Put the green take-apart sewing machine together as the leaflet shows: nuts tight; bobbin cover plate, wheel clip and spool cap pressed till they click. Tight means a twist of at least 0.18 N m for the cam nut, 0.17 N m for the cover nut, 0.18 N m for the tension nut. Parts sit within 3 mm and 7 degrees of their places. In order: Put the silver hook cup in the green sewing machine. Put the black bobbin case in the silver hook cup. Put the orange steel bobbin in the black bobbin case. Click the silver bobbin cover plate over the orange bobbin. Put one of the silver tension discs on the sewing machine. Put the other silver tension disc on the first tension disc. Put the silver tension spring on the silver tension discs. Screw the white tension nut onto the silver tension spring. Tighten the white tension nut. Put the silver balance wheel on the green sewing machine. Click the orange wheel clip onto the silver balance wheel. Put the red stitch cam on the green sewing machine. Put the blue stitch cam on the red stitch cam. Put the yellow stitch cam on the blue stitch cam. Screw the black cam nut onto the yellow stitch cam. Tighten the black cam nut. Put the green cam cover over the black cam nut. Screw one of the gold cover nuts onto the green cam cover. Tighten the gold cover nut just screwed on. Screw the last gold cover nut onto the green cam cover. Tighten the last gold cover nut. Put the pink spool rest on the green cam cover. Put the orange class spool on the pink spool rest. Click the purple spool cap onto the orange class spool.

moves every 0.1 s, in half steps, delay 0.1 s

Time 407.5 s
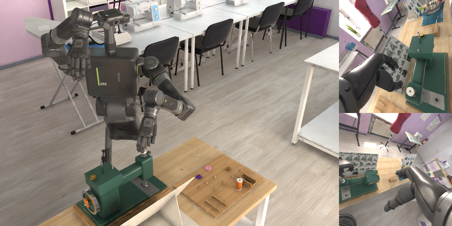C532 R413654581500600500493500400096t515488623i521606624m504606625r487607622l472604602e361649645 L471735563486599499512503599038t515480624i524427625m506426625r490460566l479461560e518733637

L600500572504486514500i500502500m500502500
L602506569506486511500t500490498i500506499m500505498r500500498l500500498
L601512565505486509500t500499500i500501500m500501500r500501500l500499500e575492596
L601518563505484507500t500493499i500503499m500504499r500500499l500500499
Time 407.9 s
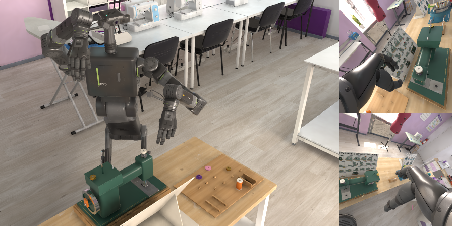C532 R413654581500600500493500400096t515488623i521606624m504606625r487607622l472604602e361649645 L491736576478597499502501600030t515476624i524431625m506430624r490460565l479461559e534735654

L598524560505484507500t500503501i500497501m500498501r500500501l500500501
L600530557507484505500
L598536556506482501500
L595542552506482499500i500499500e526496591
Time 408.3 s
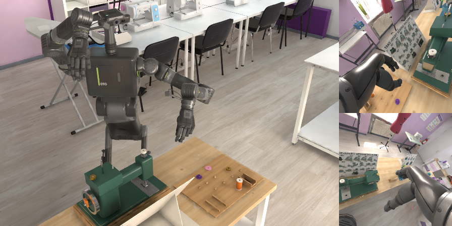C532 R413654581501600500493500400096t515488623i521606624m504606625r487607622l472604602e361649645 L512742588473596500490497600033t515477624i524429626m506429625r490460566l478461559e547731675

L595548550506482497500e508522578
L594554548505482495500
L592558547505480491500
L590564543507480491500
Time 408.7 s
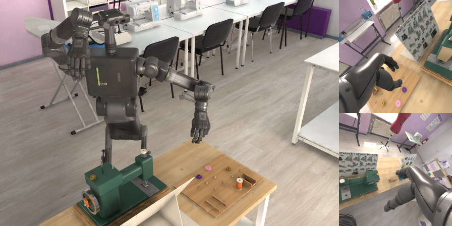C532 R413654581501600500493500400096t515488623i521606624m504606625r487607622l472604602e361649645 L531751597475597499478495597034t515477624i524429626m506429625r490460566l478461560e549734691

L587568541506480489500
L585572540506480487500
L583576538504480485500
L580578534504480485500
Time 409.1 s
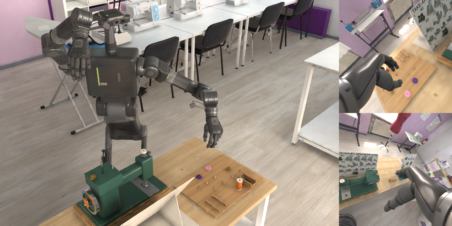C532 R413654581500600500493500400096t515488623i521606624m504606625r487607622l472604602e361649645 L549765605482598499464494593034t515477624i524429626m506429625r490460566l478461560e546743701

L578582533504482485500
L576584531502482486500
L571586529502482486500
L567590528502484488500
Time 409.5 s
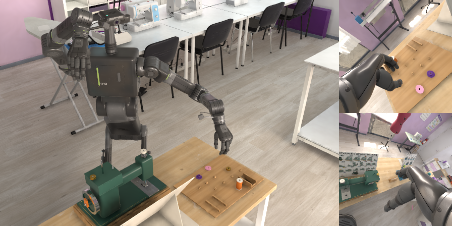C532 R413654581500600500493500400096t515488623i521606624m504606625r487607622l472604602e361649645 L565782612491600499452496588034t515477624i524429626m506429625r490460566l478461560e542749708

L559592525502486488500
L548590521500488490500
L535582515499492492500
L519564507499496494500
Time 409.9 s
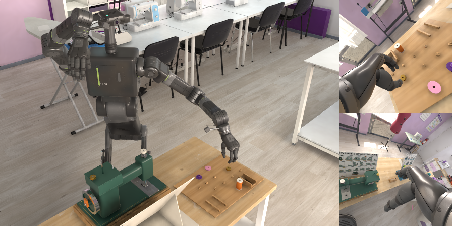C532 R413654581500600500493500400096t515488623i521606624m504606625r487607622l472604602e361649645 L577800616498600500444499583034t515477624i524429626m506429625r490460566l478461560e538754710

L507552505
L500532502
hold
hold
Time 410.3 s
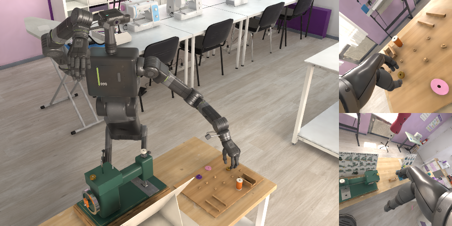C532 R413654581500600500493500400096t515488623i521606624m504606625r487607622l472604602e361649645 L579810617500600500443500582034t515477624i524429626m506429625r490460566l478461560e535757710

hold
hold
hold
L498498498
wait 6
L496504501
L496512499
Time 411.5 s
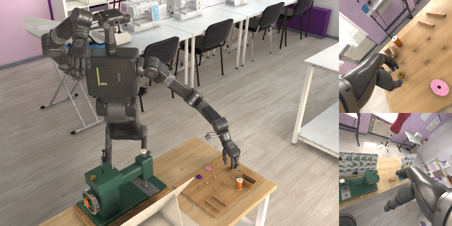C532 R413654581500600500493500400096t515488623i521606624m504606625r487607622l472604602e361649645 L579810617500600500443500582034t515477624i524429626m506429625r490460566l478461560e535757709

L496518499
L498516500
L500516500
L500512500
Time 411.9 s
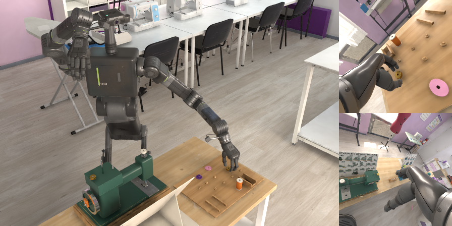C532 R413654581500600500493500400096t515488623i521606624m504606625r487607622l472604602e361649645 L579814617500600500443500582034t515477624i524429626m506429625r490460566l478461560e534758709

L498506500
hold
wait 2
Lt500494500i500506500m500505500
Li500511500m500511500
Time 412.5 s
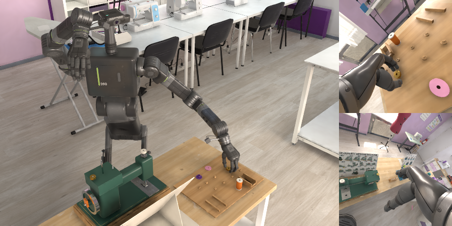C532 R413654581500600500493500400096t515488623i521606624m504606625r487607622l472604602e361649645 L579815617500600500443500582034t515477624i524429626m506429625r490460566l478461560e533759708

Li500506500m500510500
Lt500495500i500506500m500505500
Lt499500500i500501500
Lt500495499i500504499m500502499r500500499l501500499
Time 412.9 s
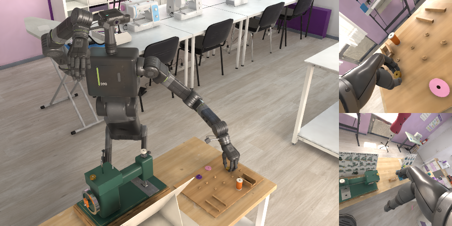C532 R413654581500600500493500400096t515488623i521606624m504606625r487607622l472604602e361649645 L579815617500600500443500582020t515472625i524437626m506437626r490460566l478461560e533759708

Lt500491497i499505498m500505498r500500497l501500497
Lt501488496i499506498m500506497
Lr500500497
Lt501488497i499506499m500506498r500500497l501500497
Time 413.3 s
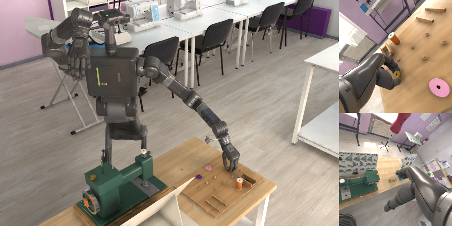C532 R413654581500600500493500400096t515488623i521606624m504606625r487607622l472604602e361649645 L579815617500600500443500582017t515471624i524439625m506438625r490460564l479461557e533759708

hold
Li499506498r500500497
Lr500500497l500500498
L498494500
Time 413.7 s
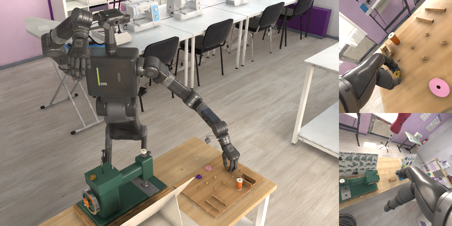C532 R413654581500600500493500400096t515488623i521606624m504606625r487607622l472604602e361649645 L579815617500600500443500582017t515470624i524439626m507438625r490460561l479461555e533759708

L496480499t501489498r500499498l500499498
L491464495
L476448488498500502500e510486502
L460436476499498504500t502489497r500499499l500499499
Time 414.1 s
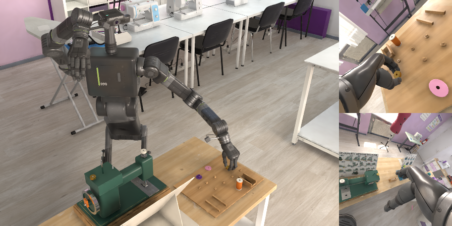C532 R413654581500600500493500400096t515488623i521606624m504606625r487607622l472604602e361649645 L578812616500600500443500582017t515471625i524439625m507438625r490460558l479460552e534758709

L444426464497498507500i499505499
L435420457495500507500t501490497i499504499m499505498r499499499
L430418450495500509500r499499499l500499499
L427418448495500509500i499506498
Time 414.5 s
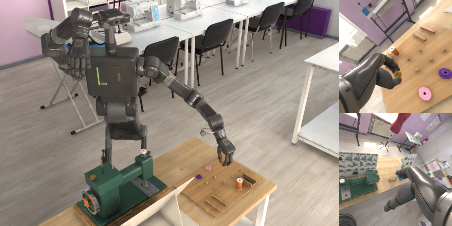C532 R413654581500600500493500400096t515488623i521606624m504606625r487607622l472604602e360649645 L568799610497600498442500582017t516470624i524439626m506438625r490459557l479459552e535757707

L427420446495500509500t501489497m500506498r500499499
L427422445495498509500t501487496i499507498m500507497r500498499
L426424441495498509500
L424428439495500509500
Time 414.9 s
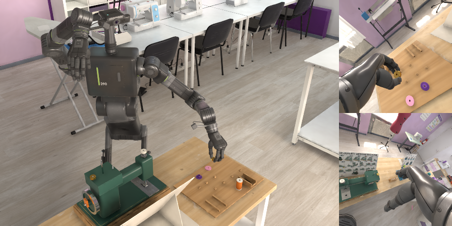C532 R413654581500600500493500400096t515488623i521606624m504606625r487607622l472604602e361649645 L554783599491599494442499581017t516470624i524439625m506439625r490458556l478458551e537756698

L422428439495500509500
L424432439497500507500
L421434435497500505500
L419438436497500505500t501486496
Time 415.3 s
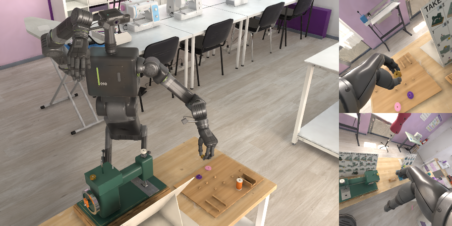C532 R413654581500600500493500400096t515488623i521606624m504606625r487607622l472604602e361649645 L539770586486599492442499581016t516470624i524439625m506439625r490457556l478458551e536753683

L417440434
L415442434
L413446434t500489497m500506498
L411450435500500498500t500490497i499506498m500505498
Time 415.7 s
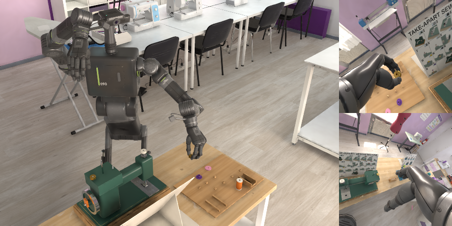C532 R413654580500600500493500400096t515488623i521606624m504606625r487607622l472604602e361649645 L523758573484598490441498581016t516470624i524439625m506439625r490457556l478458551e530750664

L407454435501500496500t500491497i499505498
L405456438501502496500t501491498
L402460440503502493500t501490498
L400464441503500493500t501489497i499505499
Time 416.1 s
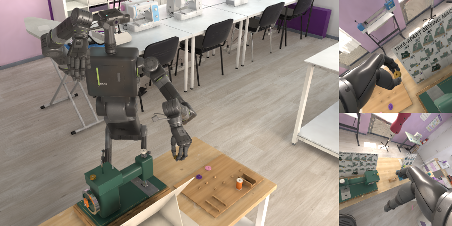C532 R413654580500600500493500400096t515488623i521606624m504606625r487607622l472604602e361649645 L505749559486599492442498581017t515471624i524439625m506439625r490457556l478458551e518745646

L394470443503500491500t501488497
L393474450503502491500
L388478459505502491500
L385480465505500491500t501488497i499506498m500506498
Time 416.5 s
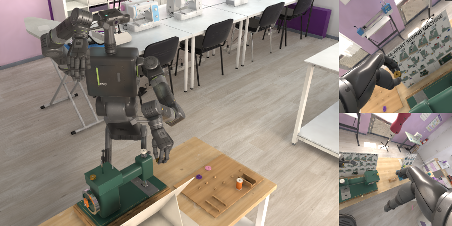C532 R413654580500600500493500400096t515488623i521606624m504606625r487607622l472604602e361649645 L485744548491599495442499582017t515470624i524439626m506439625r490457556l478458551e502738632

L381486474505500491500t501490497m500505498
L380490482503502491500i499505498
L380494494503502491500e415466477
L385496504
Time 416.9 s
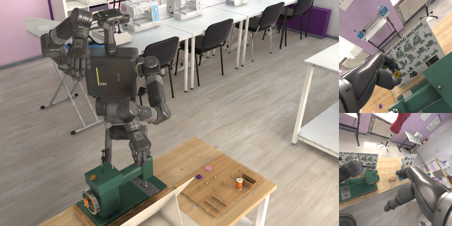C532 R413654580500600500493500400096t515488623i521606624m504606625r487607622l472604602e361649645 L462741542497600499443499582017t515471624i524439625m506439625r490457556l478458551e484730623

L397496514502500498500
L414500519t501489497i498506498
L440504517
L464508514t502488497
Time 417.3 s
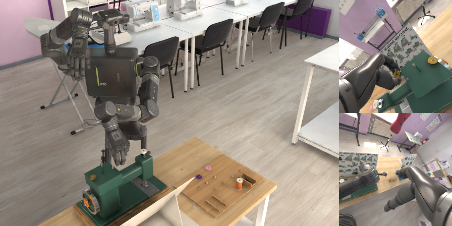C532 R413654581501600500493500400096t515488623i521606624m504606625r487607622l472604602e361649645 L441741543500600500443500582017t515471624i524439625m506439625r490457556l478458551e470726621

L485506508m500506498
hold
hold
hold
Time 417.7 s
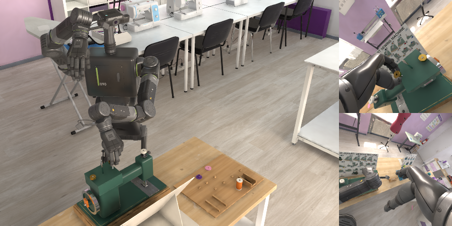C532 R413654580501600500493500400096t515488623i521606624m504606625r487607622l472604602e361649645 L437743545500600500443500582017t516471624i523439625m506439625r490457556l478458551e467727622

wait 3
L503498504
Lt500488497
hold
hold
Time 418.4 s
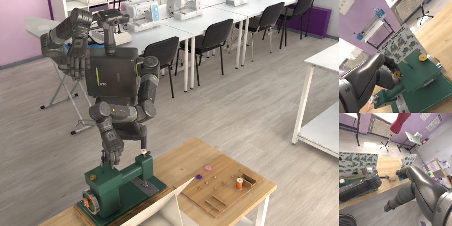C532 R413654580501600500493500400096t515488623i521606624m504606625r487607622l472604602e361649645 L437743545500600500443500582017t516471624i523439625m506439625r490457556l478458551e468727622

hold
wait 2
L501500504
L500504502
L502508502
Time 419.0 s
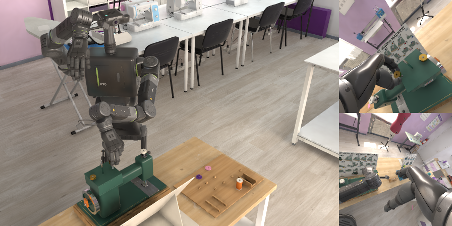C532 R413654580501600500493500400096t515488623i521606624m504606625r487607622l472604602e361649645 L437743545500600500443500582017t515471624i523439625m506439625r490457556l478458551e468727622

L500508502
L500506502
L498506502i500505499m500506497
L500506502
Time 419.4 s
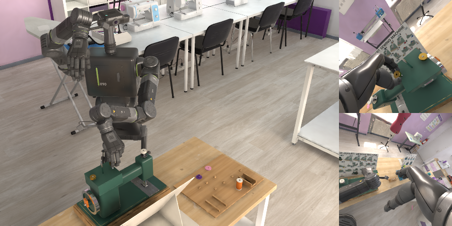C532 R413654580501600500493500400096t515488623i521606624m504606625r487607622l472604602e361649645 L437745545500600500443500582017t515471624i523439625m506439625r490457556l478458551e468729622

L501508504
L501508504
L498508502t500490497
L498508502
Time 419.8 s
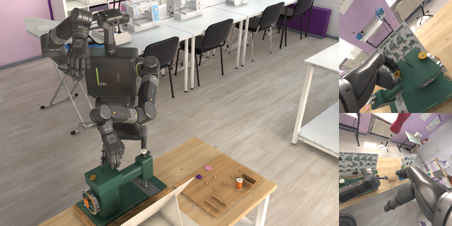C532 R413654580501600500493500400096t515488623i521606624m504606625r487607622l472604602e361649645 L437746545500600500443500582017t515470624i524439626m506439625r490457556l478458551e468730623

hold
Lm500506498
Lt501489497i498506498
Lt501487497i498507498m500507498
Lt501485496i498508498m499508497
Lt501492498i499504499m500505498
Lt500499500i500501500m500501500
L499498504t500501500i500499500m500499500
Lt500502500i500498500m500498500
L495500493t500502500i500498500m500498500
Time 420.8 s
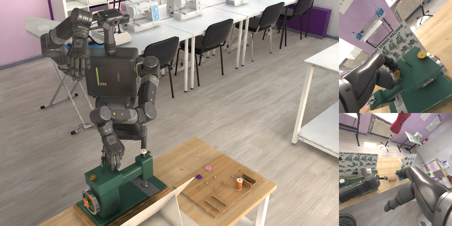C532 R413654580501600500493500400096t515488623i521606624m504606625r487607622l472604602e361649645 L437748545500600500443500582019t515471624i524438626m506437626r490457556l478458551e468730623

L489500469t500503500i500498500m500498500
L501496469t500504500i500494500m500495500r500501502l500501501
L537494504t501502500r500502506l501502505
L551498543i500497500r500502504l500502504
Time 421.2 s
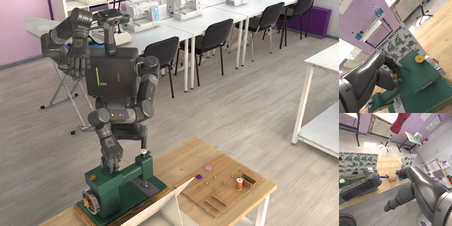C532 R413654581501600500493500400096t515488623i521606624m504606625r487607622l472604602e361649645 L436748540500600500443499582027t515476625i524435626m506434626r490457556l478458551e465727622

L524498565r500502507l501502504e545546513
L477498548t495496499l500501504e499518506
L434498504t499497500r500501505e453478495
L435498461r500500502l500500503e443444485
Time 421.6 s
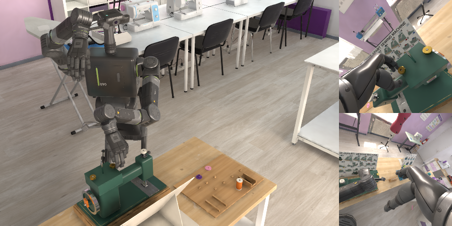C532 R413654581500600500493500400096t515488623i521606624m504606625r487607622l472604602e361649645 L440748549499600500443500582032t515478625i524431626m506431626r490460563l479461556e472734624

L469498442i500506499r500500501e465438481
L520496458i499503499m500505499e508468489
L565496504
L566496545498500500500
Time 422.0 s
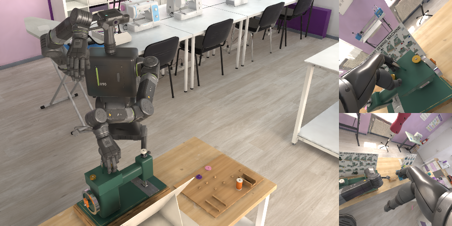C532 R412655580501600500493500400096t515488623i521606624m504606625r487607622l472604602e361649645 L434748540500600501443499582030t515476625i524432626m506431626r490460566l478461559e466725621

L526498567t496498499
L477498548t494494499
L432498502t499498499
L435498459
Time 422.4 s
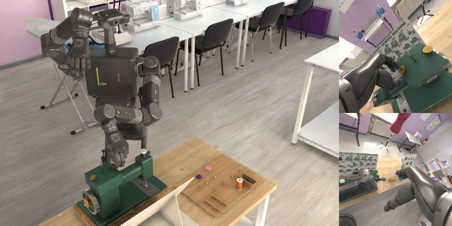C532 R414654581500600500493500400096t515488623i521606624m504606625r487607622l472604602e361649645 L440748549500600499443500582029t515475624i523432625m506432626r490460566l478461559e474732624

L467500440m500499500
L518498457i501504499
L563496504i500501500m501502499
L564496547
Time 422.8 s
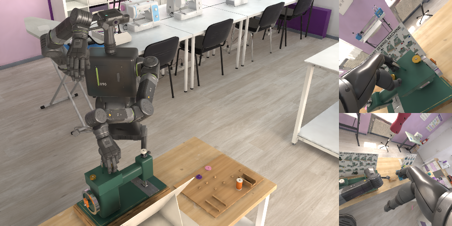C532 R412655580501600500493500400096t515488623i521606624m504606625r487607622l472604602e361649645 L434748540500600501443500582029t515475624i523432625m506431626r490460566l478461559e465725621

L527498569t496499500i500499500e549544513
L479498548t494495500e503516506
L433498500
L435498457t500499500m500499500
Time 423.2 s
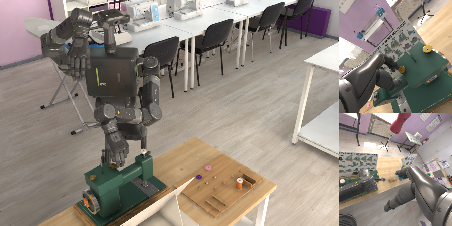C532 R413654581500600500493500400096t515488623i521606624m504606625r487607622l472604602e361649646 L440748550500600499443500582029t515475624i524431625m507432625r490460566l478461559e474732623

L466498438t501500500i501505500
L516498459i500504500
L563496504i500501500m500502500
L564498547
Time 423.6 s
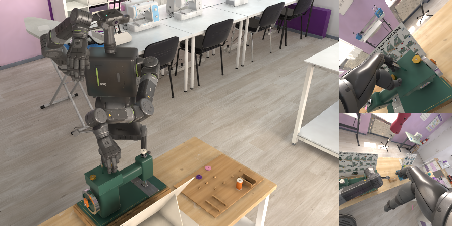C532 R412655580501600500493500400096t515488623i521606624m504606625r487607622l472604602e361649645 L434748540500600501443500582029t515475624i524431626m507430625r490460566l478461559e466725621

L526498567t496499500
L479498548t493495499
L433498500t498498499
L433498458
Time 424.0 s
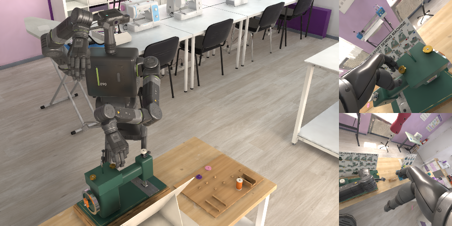C532 R414654581500600500493500400096t515488623i521606624m504606625r487607622l472604602e361649646 L440748549500600499443500582029t515475625i524431625m507432625r490460566l478461559e474733624

L464498439t501500500
L518498459i500504499
L565496504i500501500e559516501
L564496547
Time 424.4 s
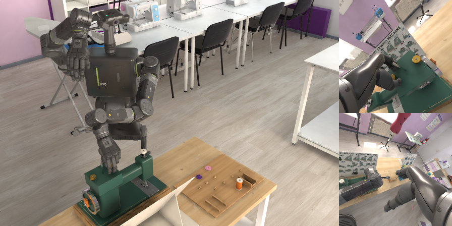C532 R412655580501600500493500400096t515488623i521606624m504606625r487607622l472604602e361649645 L434748540500600501443500582029t515475624i524431625m507431625r490460566l478461559e465725621

L526498567t495499500
L477500548t493494499
L431500500t498498500
L433498458
